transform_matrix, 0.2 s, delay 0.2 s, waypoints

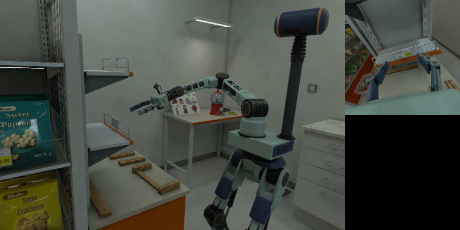R 553 -366 363, 95 1 -32, 1 -100 0, 96. Base. Camera 1068 693 585, -57 -80 -20, -82 57 3
matrix: 0.321 0.005 0.947 0.553 -0.003 -1.000 0.007 -0.366 0.947 -0.005 -0.321 0.363; gripper: 0.096
base: 0.000 0.000 0.000

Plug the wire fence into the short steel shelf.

done
